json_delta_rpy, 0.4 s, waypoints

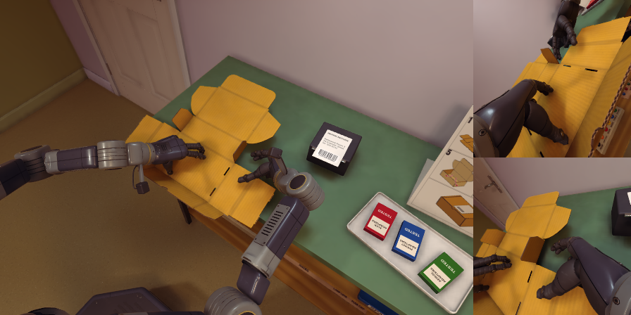R 648 -165 861, -26 77 -58, 96 21 -17, 88, tips 15 -5 124, 23 98 125, 7 99 125, -10 40 66, -21 39 60. L 564 11 839, 36 2 -93, -81 50 -30, 96, tips 15 10 124, 24 -102 125, 6 -103 126, -10 -40 66, -21 -39 60. Base. Camera 224 -458 1598, 47 37 -80, 59 -81 -3

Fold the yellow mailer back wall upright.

{"right": {"position": {"x": 4.0, "y": 40.8, "z": -8.3}, "rotation": {"roll": 2.4, "pitch": 0.6, "yaw": 0.6}, "grip": 0.91, "thumb": {"thumb_x": 0.1, "thumb_y": -0.1, "thumb_z": 0.3}, "index": {"index_x": 0.3, "index_y": 0.5, "index_z": 0.4}, "middle": {"middle_x": -0.8, "middle_y": -0.7, "middle_z": 0.1}, "ring": {"ring_x": -0.1, "ring_y": 0.1, "ring_z": -1.3}, "little": {"little_x": 0.0, "little_y": 0.0, "little_z": -1.5}}, "left": {"position": {"x": 2.4, "y": 0.4, "z": -8.1}, "rotation": {"roll": -0.1, "pitch": 0.3, "yaw": 0.4}, "grip": 0.85, "thumb": {"thumb_x": 3.9, "thumb_y": -8.7, "thumb_z": 2.1}, "index": {"index_x": 0.1, "index_y": -0.1, "index_z": 0.0}, "middle": {"middle_x": -0.2, "middle_y": 0.4, "middle_z": 0.4}, "ring": {"ring_x": 0.6, "ring_y": 0.4, "ring_z": 0.1}, "little": {"little_x": 0.4, "little_y": 0.0, "little_z": -0.1}}, "base": {"forward": 0.1, "left": 0.0, "turn_left": 0.0}}
